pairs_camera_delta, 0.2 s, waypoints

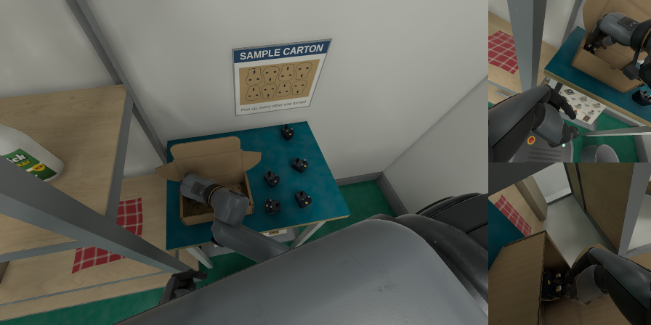R -165 76 694, -18 -6 98, -92 -35 -19, 0, tips 16 39 124, 24 53 125, 6 44 67, -13 41 60. L -112 334 585, 80 10 59, 53 34 -78, 4, tips 17 -32 123, 25 -61 125, 6 -44 75, -13 -40 67. Base. Head -21 57. Camera 1491, 0 -54 -84

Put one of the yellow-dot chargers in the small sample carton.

R: position x=+0 y=+2 z=+3 rotation rx=-0.1 ry=+0.0 rz=+0.0 thumb thumb_x=+2 thumb_y=+5 thumb_z=-1 index index_x=-1 index_y=-6 index_z=-2 middle middle_x=+0 middle_y=+0 middle_z=+0 | L: position x=+0 y=+0 z=+0 grip=+1 thumb thumb_x=+0 thumb_y=+1 thumb_z=+1 index index_x=+0 index_y=+0 index_z=+0 middle middle_x=+0 middle_y=+0 middle_z=+0 ring ring_x=+0 ring_y=+0 ring_z=+0 | base forward=+0 left=+0 turn_left=+0.0 | head pan=+0.1 tilt=+0.0
